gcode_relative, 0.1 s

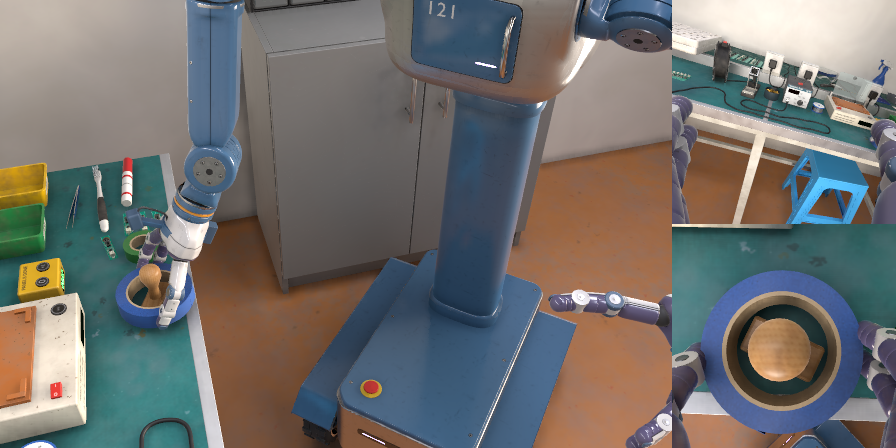R 563 -301 28, 36 -31 -88, -65 -76 1, 104, tips 0 -63 146, 12 58 147, -12 58 147. L 575 307 228, 73 -68 -6, -66 -72 23, 126, tips 0 75 145, 12 -74 147, -12 -74 147. Camera 1066 280 759, -67 -37 -64, -48 88 0

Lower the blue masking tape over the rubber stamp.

T1 G91 G1 X0.4 Y-0.2 Z-2.3 A0.0 B0.0 C0.0 S88.8
